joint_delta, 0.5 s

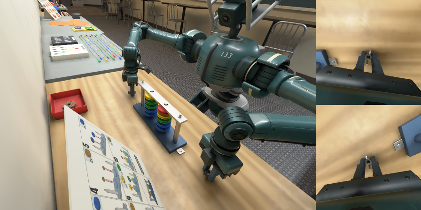R joints 105 45 -106 105 -82 82 -104, 450 -193 16, 0 -1 -100, 31 95 -1, 19. L joints 106 66 -108 107 -84 86 -153, 429 327 17, -1 0 -100, 24 97 0, 19. Torso joints 256. Base. Camera 717 428 445, -46 -65 -60, -84 54 7

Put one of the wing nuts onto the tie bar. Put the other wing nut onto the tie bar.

R592490549464590600382482 L618476528459590618680481 B500500500
